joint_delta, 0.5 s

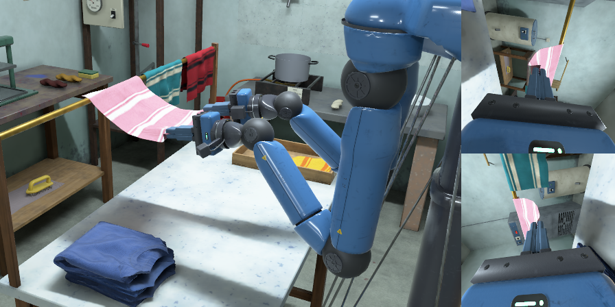R joints -23 -6 138 -21 -55 -78, 540 -95 313, 98 9 -19, -18 -7 -98, 2. L joints -22 -6 138 -23 -55 -76, 541 108 312, 98 -5 -18, 18 -6 98, 2. Torso joints 670. Base. Camera -21 1133 759, 34 -85 -39, -92 -39 5

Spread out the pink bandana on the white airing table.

R451507566437336558498 L432516565441324548498 B500500500
